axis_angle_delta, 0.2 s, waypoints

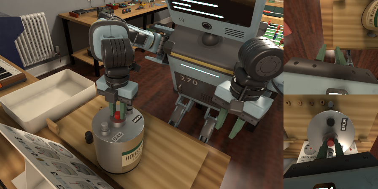R 574 -119 1031, 0 -1 -100, -21 98 -1, 23. L 476 184 1076, 0 0 -100, -27 -96 -1, 30. Base. Camera 889 169 1432, -67 -43 -61, -57 82 5

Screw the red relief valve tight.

right position: 0.0 0.1 0.0; rotation: 0.06 -0.01 -1.00 4.8; gripper: 0.0
left position: 0.0 0.0 0.0
base: 0.0 0.0 0.0
